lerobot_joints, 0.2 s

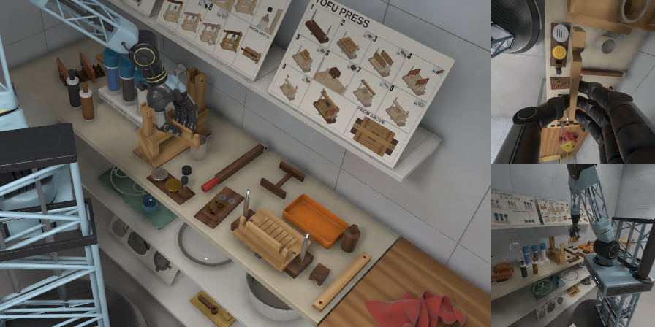R joints -19 27 -100 135 27 34 -44, 180 -453 273, -14 -33 -93, 60 -78 19, 4, tips 0 -15 175, 30 12 177, 0 12 178, -30 12 178. Torso joints 479. Camera -1097 -153 1422, 66 -27 -70, -30 -95 9
{"j1.pos": -19.2, "j2.pos": 27.3, "j3.pos": -100.2, "j4.pos": 135.1, "j5.pos": 27.4, "j6.pos": 34.5, "j7.pos": -44.2, "grip.pos": 3, "thumb_x.pos": 0.0, "thumb_y.pos": -15.5, "thumb_z.pos": 175.2, "index_x.pos": 30.3, "index_y.pos": 11.8, "index_z.pos": 177.4, "middle_x.pos": 0.0, "middle_y.pos": 11.9, "middle_z.pos": 177.7, "ring_x.pos": -30.3, "ring_y.pos": 12.1, "ring_z.pos": 177.8, "t1.pos": 479.1}

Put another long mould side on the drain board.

{"j1.pos": -10.9, "j2.pos": 24.7, "j3.pos": -94.6, "j4.pos": 133.5, "j5.pos": 25.0, "j6.pos": 32.2, "j7.pos": -45.1, "grip.pos": 0, "thumb_x.pos": 0.0, "thumb_y.pos": 4.4, "thumb_z.pos": 165.8, "index_x.pos": 30.3, "index_y.pos": 0.1, "index_z.pos": 172.0, "middle_x.pos": 0.0, "middle_y.pos": 1.0, "middle_z.pos": 172.9, "ring_x.pos": -30.3, "ring_y.pos": 1.2, "ring_z.pos": 172.9, "t1.pos": 479.9}
